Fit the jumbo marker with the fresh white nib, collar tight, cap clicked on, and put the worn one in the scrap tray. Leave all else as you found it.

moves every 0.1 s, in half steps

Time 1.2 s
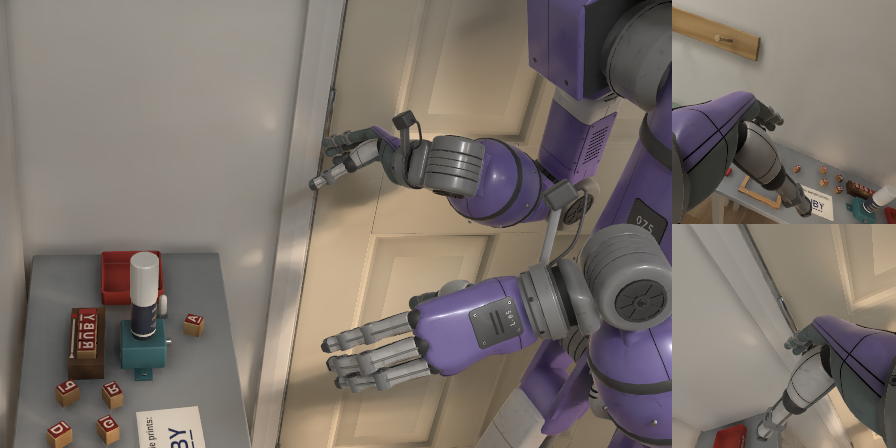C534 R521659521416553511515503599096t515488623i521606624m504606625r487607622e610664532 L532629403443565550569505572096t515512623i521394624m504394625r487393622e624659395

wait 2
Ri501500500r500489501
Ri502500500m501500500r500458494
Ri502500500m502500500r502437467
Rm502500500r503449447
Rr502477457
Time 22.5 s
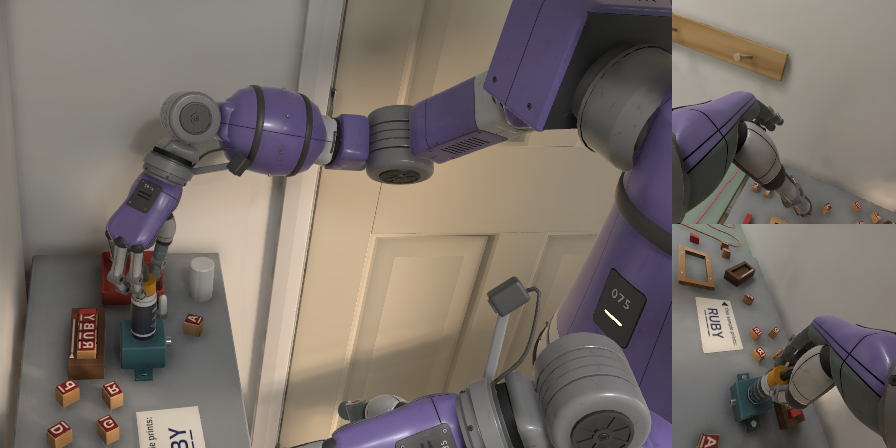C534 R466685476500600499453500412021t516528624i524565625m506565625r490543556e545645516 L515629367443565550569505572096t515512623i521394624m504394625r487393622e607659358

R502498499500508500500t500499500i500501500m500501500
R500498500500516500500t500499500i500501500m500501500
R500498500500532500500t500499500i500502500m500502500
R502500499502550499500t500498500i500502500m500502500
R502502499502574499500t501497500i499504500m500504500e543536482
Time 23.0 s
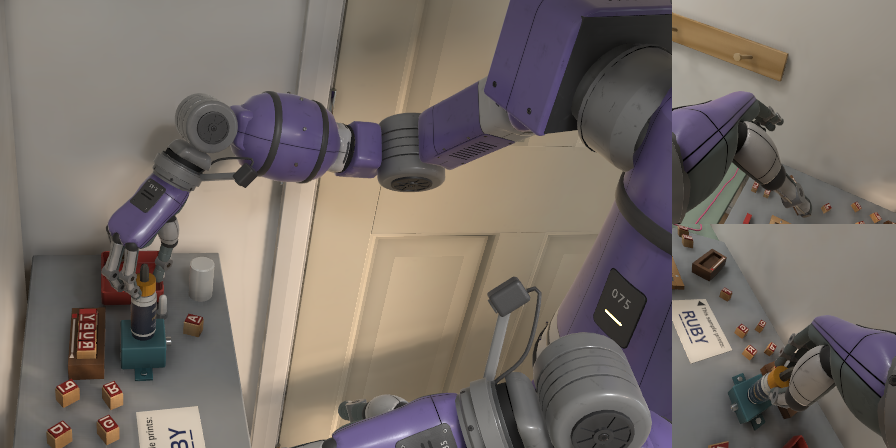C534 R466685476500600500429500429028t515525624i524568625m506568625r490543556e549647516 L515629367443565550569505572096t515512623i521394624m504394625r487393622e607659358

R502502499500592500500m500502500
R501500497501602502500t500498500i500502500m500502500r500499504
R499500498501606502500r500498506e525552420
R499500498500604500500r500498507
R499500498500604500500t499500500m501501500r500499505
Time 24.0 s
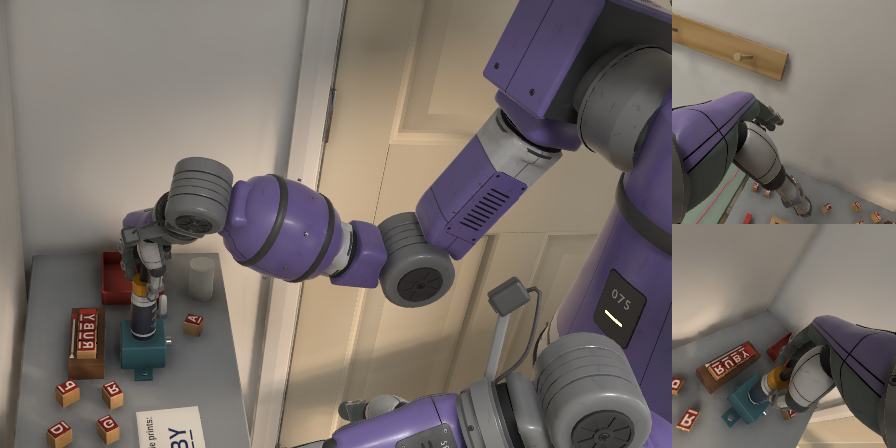C534 R466685476499600499452501588033t515523624i524570625m507571625r490540566e550661473 L515629367443565550569505572096t515512623i521394624m504394625r487393622e607659358

R499502498501604497500
R499500498501604497500
R499500498502604499500
R498498501502602499500e425426439
R500500500500602500500e423410440
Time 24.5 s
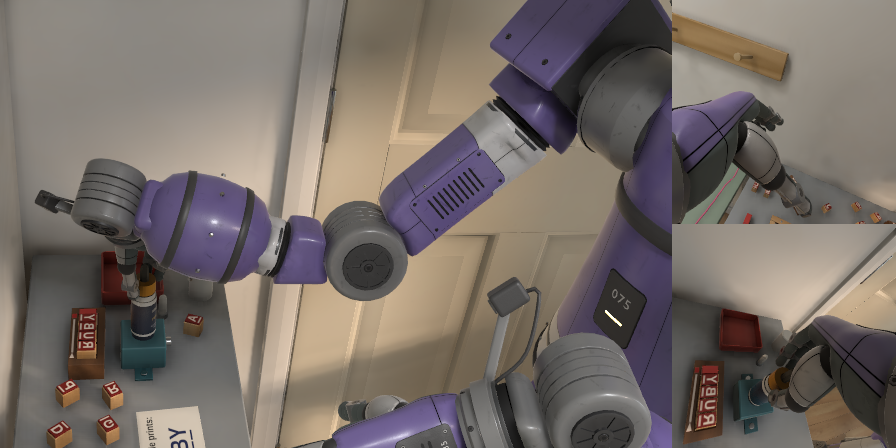C534 R465685476500600500543500590033t515523624i524570625m507571625r490540566e532647456 L515629367443565550569505572096t515512623i521394624m504394625r487393622e607659358

R501500497499590498500e431410462
R500500496500574500500e439422487
R501502497502542499500
hold
R501500502500502500500
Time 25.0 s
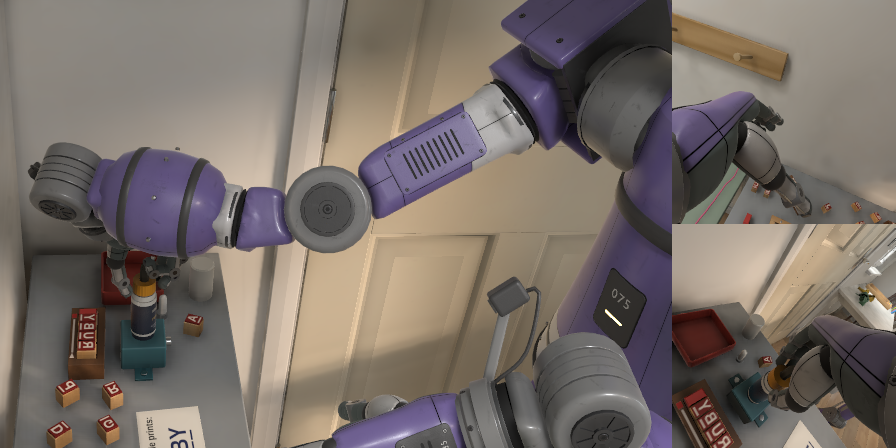C534 R466685476500600500577500564033t515523624i524570625m507571625r490540566e520632452 L515629367443565550569505572096t515512623i521394624m504394625r487393622e607659358

hold
Rt500502500i500497500m500497500
R498500501500498500500t500504500i500495500m500495500
R500500500500496500500t500504500i500495500m500495500
R500498500500490500500t500504500i500495500m500495500
R499498498500484500500t500504500i500499500m499500500
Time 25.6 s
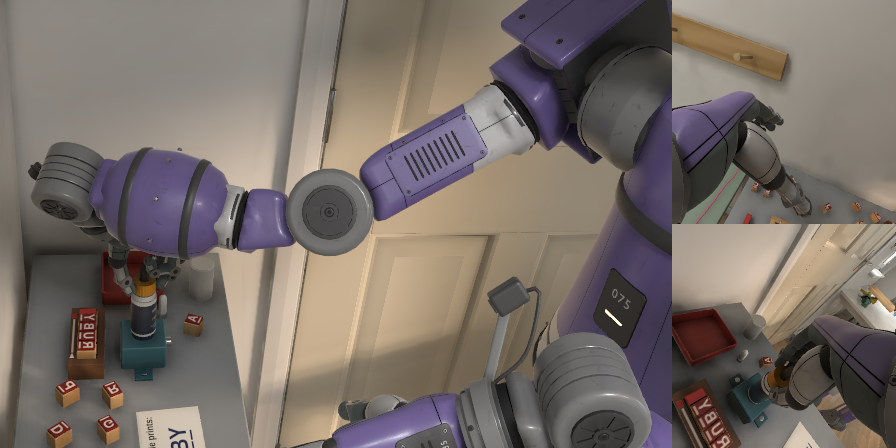C534 R466685476500600500575500566025t515526624i524566626m507566626r490540566e521633451 L515629367443565550569505572096t515512623i521394624m504394625r487393622e607659358

R499500498500468500500t500503499i499497499m500498499
R500500500500450500500t500509498i499494498m500494498r500500498
R501500502500426500500t501515495i499490497m500490496r500500497e559564491
R500498500500406500500t501516495i499490497e575582509
R500498500501398502500t501518495i499490498m499491497r500500497e583584530
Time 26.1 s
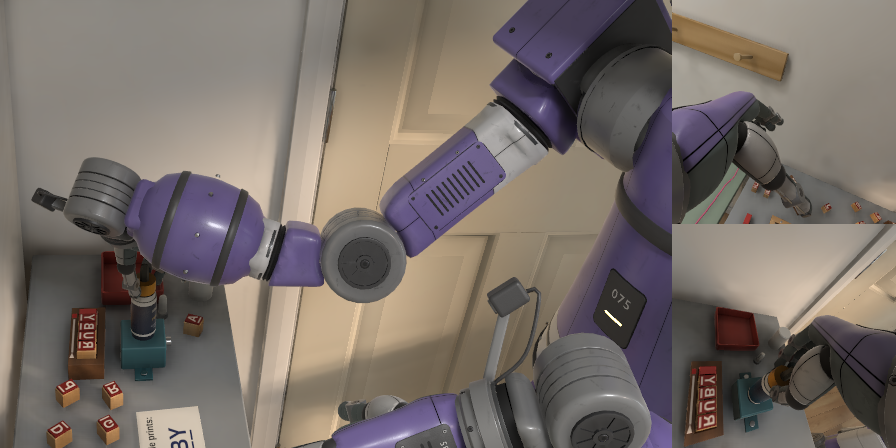C534 R466685476500600500531500595022t515528624i524565625m506565625r490540563e533646450 L515629366443565550569505572096t515512623i521394624m504394625r487393622e607659358

R500498500501396502500r500500497
R500498500500398500500i498490497e574560547
R500498500500398500500r500501497e566552566
R499498503500396500500e556544611
R499498503500398500500e539526651
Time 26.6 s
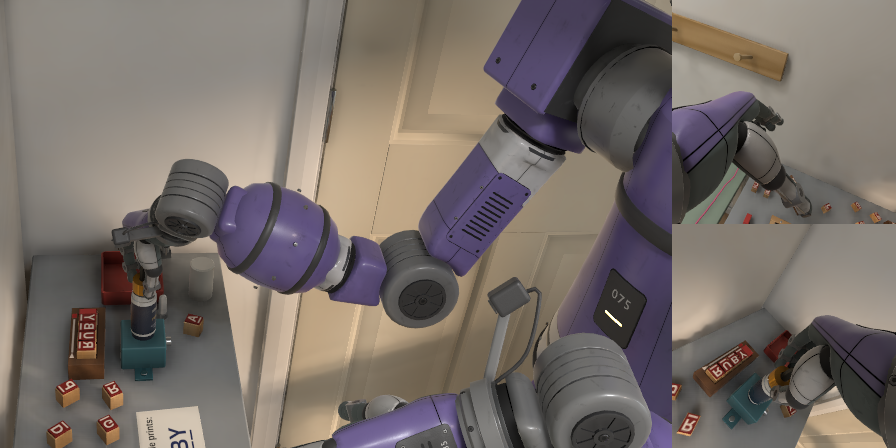C534 R466685476500600500442500581022t515528624i524564625m505565625r490541559e551661467 L515629366443565550569505572096t515512623i521394624m504394625r487393622e607659358

R501498502500398500500r500501498e533510648
R501498502499398498500
R501498502499396498500
R501498502497398499500t502517495r500501499
R499498503497398499500
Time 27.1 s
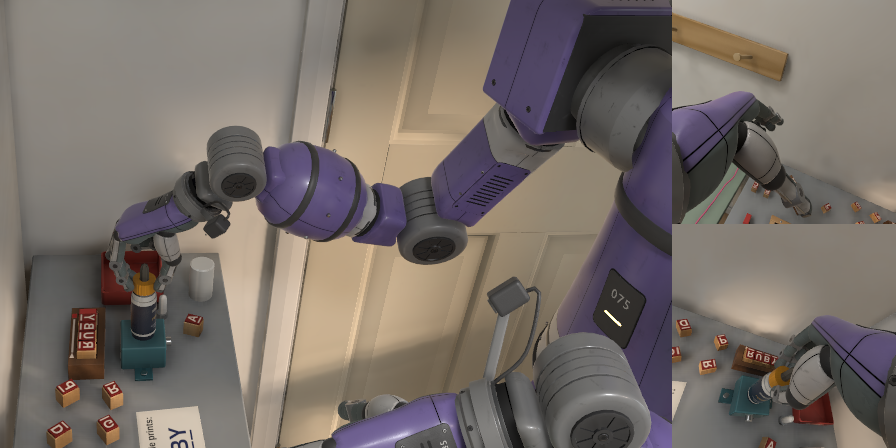C534 R466685476500600501400500501022t514528624i524565625m505565626r490542557e557660498 L515629367443565550569505572096t515512623i521394624m504394625r487393622e607659358

R499498503497396499500
R499498503497396499500
R499498503497400499500
R497498502497412499500
R497496502498426501500
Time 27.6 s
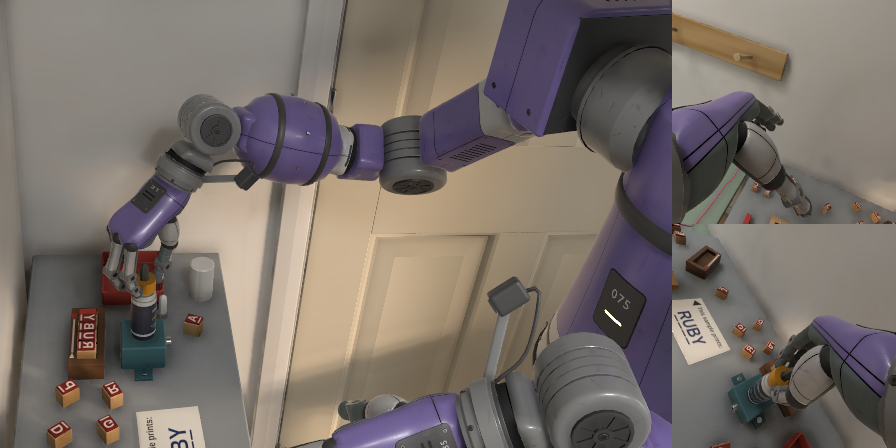C534 R466685476500600501437501423022t515528624i523565625m505565625r490543556e549647516 L515629367443565550569505572096t515512623i521394624m504394625r487393622e607659358

R498496501498454501500
hold
hold
hold
R498498501500502500500t500509498i499495499m500496499
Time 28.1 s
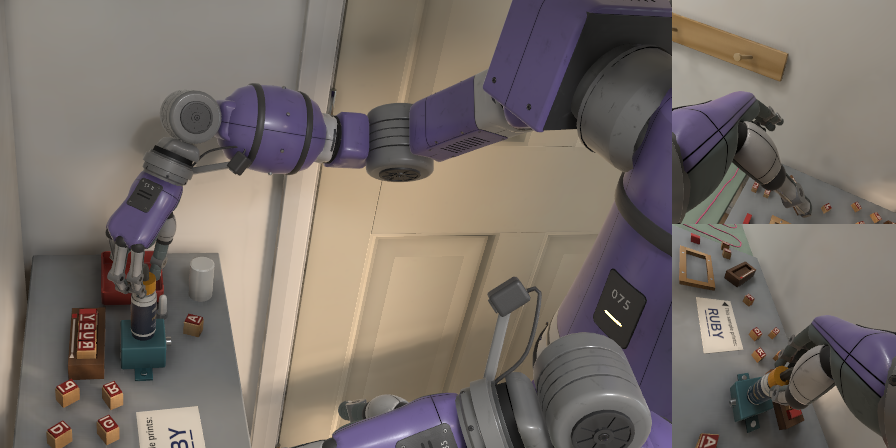C534 R466685476500600500454500411022t516528624i524565625m505564625r490543556e545644516 L515629367443565550569505572096t515512623i521394624m504394625r487393622e607659358

R498498501500504500500t501500500i500499500m500499500
R500498500500510500500t500499500i500501500m500501500
R500500500500516500500t500499500i500502500m500502500
R500500500500532500500t500499500i500502500m500502500
R500500500500550500500t500498500i500503500m500503500e533526492
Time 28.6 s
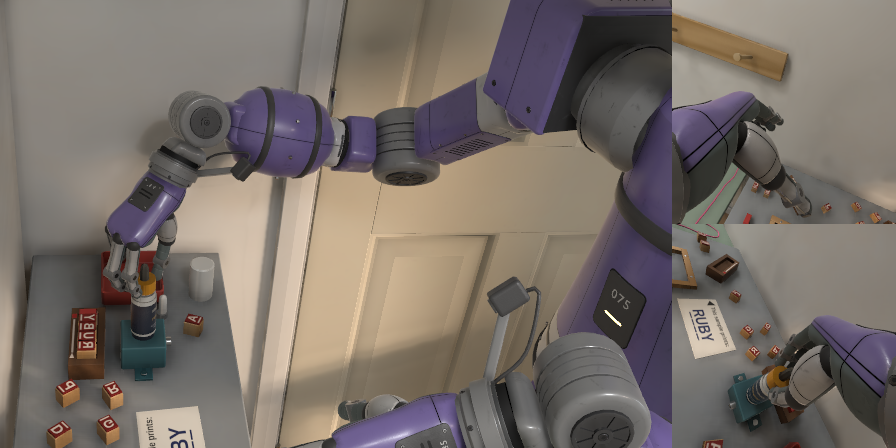C534 R466684476500600500438500421027t516525625i524567626m505567626r490543556e547646517 L515629367443565550569505572096t515512623i521394624m504394625r487393622e607659358

R502502499500574500500t500496500i500503500m500503500
R502502499500592500500t500497500e545546462
R501500497500602500500t500499500m500502500r500499504
R499500498500604500500r500498506
R499502498502606499500t499500500m501501500r500497507
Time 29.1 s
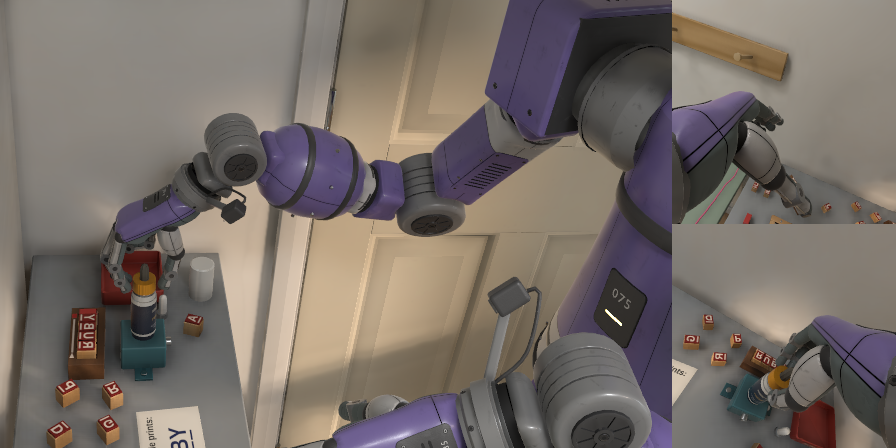C534 R466685476500600499400500494033t516523625i524570626m506570626r490541561e557657505 L515629367443565550569505572096t515512623i521394624m504394625r487393622e607659358

R499500498503604501500t499500500r500499505
R501500497503604501500i500501500r500499504
R501500497502602499500
R499500498502602499500
R498500497502604499500
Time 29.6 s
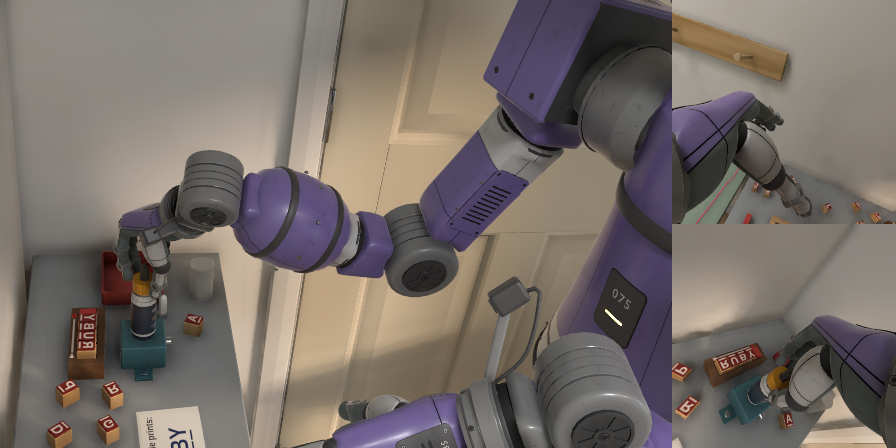C534 R466685476500600499437500577033t515522625i524571626m506571626r490540566e552662479 L515629367443565550569505572096t515512623i521394624m504394625r487393622e607659358

R500500496502604499500
R501500497502602499500
R499500498501602497500
R497500499499604498500
R498498501500606500500e423424436
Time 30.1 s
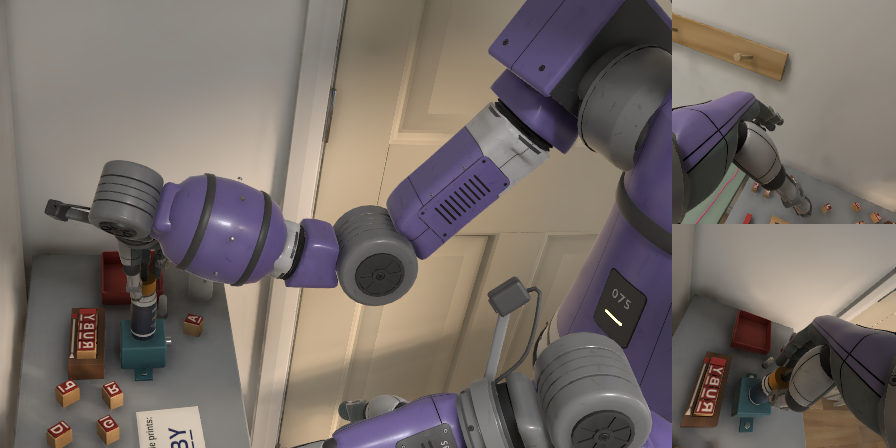C534 R465685476500600499525501597033t515522625i524571626m506571626r490540566e535651459 L515629367443565550569505572096t515512623i521394624m504394625r487393622e607659358

R500500500502602499500e425412439
R501500497502590499500e430410460
R500500496502574499500e442422488
R501500497500542500500
R500500500500516500500
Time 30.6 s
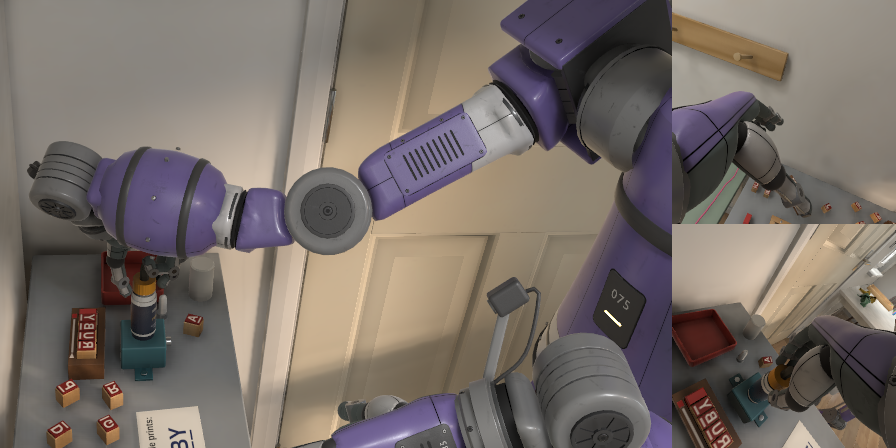C534 R466685476500600500577500564033t515522625i524571626m506571626r490540566e520632451 L515629367443565550569505572096t515512623i521394624m504394625r487393622e607659358

hold
hold
R500500500500496500500t500504500i500496500m500496500
R500500500500494500500t500506500i500494500m500494500
R500500500500492500500i500494500m500494500
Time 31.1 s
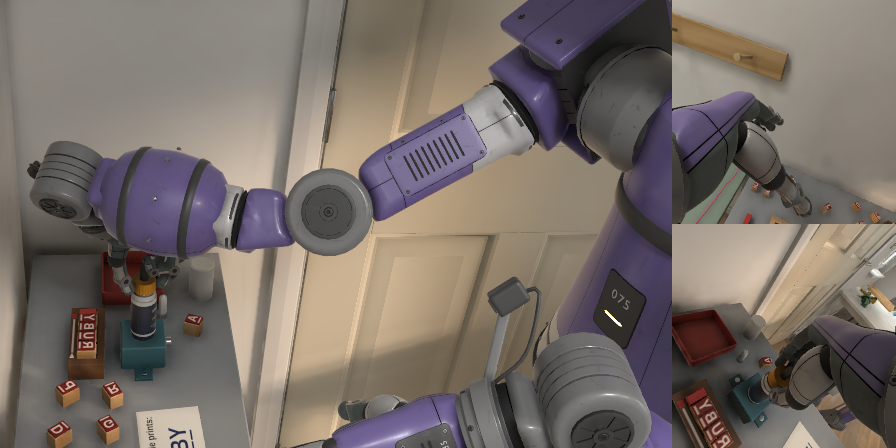C534 R465685476500600500576500565026t515527625i524567626m506567626r490540566e520632451 L515629367443565550569505572096t515512623i521394624m504394625r487393622e607659358

R500500500500486500500t500505500i500494500m500499500
R500500500500468500500t500503499i500497499m500497498
R500500500500448500500t501510497i499494498m500494497r500501498
R500500500500426500500t501514496i499493498m500492497r500500497e559562491
R500498500500406500500i499493498r500500497e575580514
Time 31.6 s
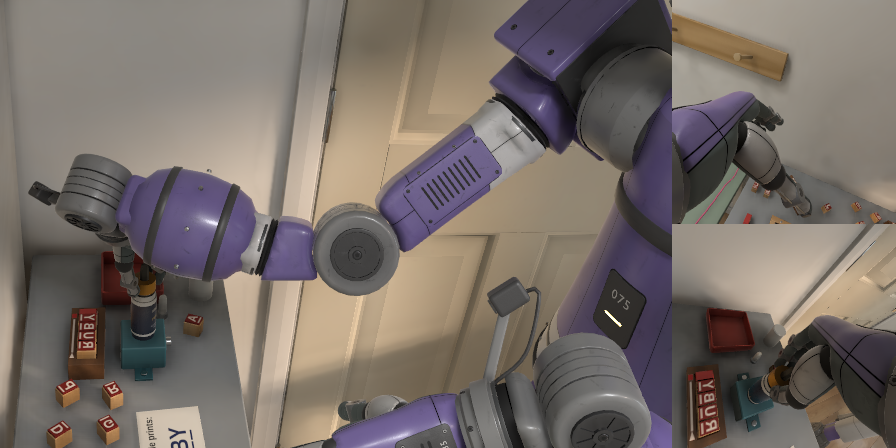C534 R466685476500600500540500592023t515528624i524565626m507566625r490540564e528641448 L515629366443565550569505572096t515512623i521394624m504394625r487393622e607659358

R500498500500398500500i499492498m499492498r500500497e582584533
R500500500500396500500t502516495m499491497r500500497
R500500500500396500500t502518495i498491498
R500498500500396500500t502519494i498491497m500491496r500501497e570552561
R499498503501398502500e556544611
